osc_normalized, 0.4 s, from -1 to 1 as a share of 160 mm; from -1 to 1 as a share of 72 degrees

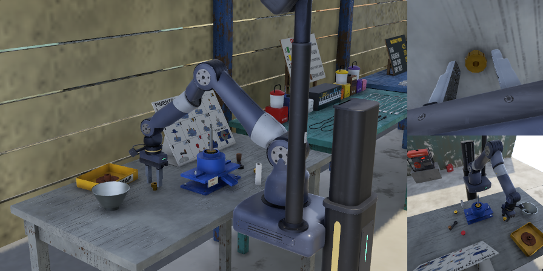R 602 78 34, 0 -1 -100, 100 -3 0, 46. Base. Camera -799 1441 817, 62 -73 -29, -77 -64 -1

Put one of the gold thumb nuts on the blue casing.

[0.000, 0.002, -0.056, 0.000, 0.000, 0.000, 0.16, 0.000, 0.000, 0.000]
